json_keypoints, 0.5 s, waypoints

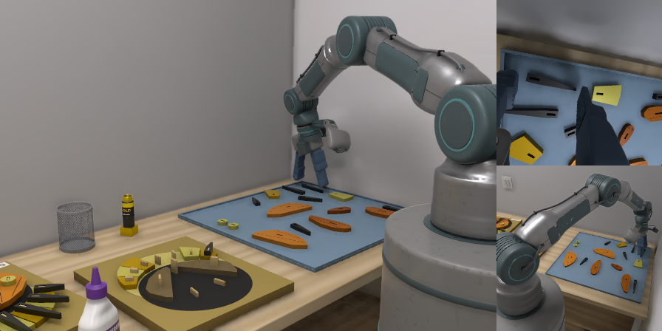R 717 -176 40, -15 -22 -96, -98 -13 18, 88. Base. Camera -566 756 472, 86 -46 -24, -47 -88 0
{"arm": {"points": [734.0, -149.0, 156.1, 769.4, -168.7, 30.8, 663.8, -182.9, 50.1]}, "base": [0.0, 0.0, 0.000]}

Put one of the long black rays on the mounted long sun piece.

{"arm": {"points": [736.5, -147.7, 138.1, 771.1, -168.2, 12.7, 665.6, -182.2, 32.7]}, "base": [0.0, -0.1, 0.000]}
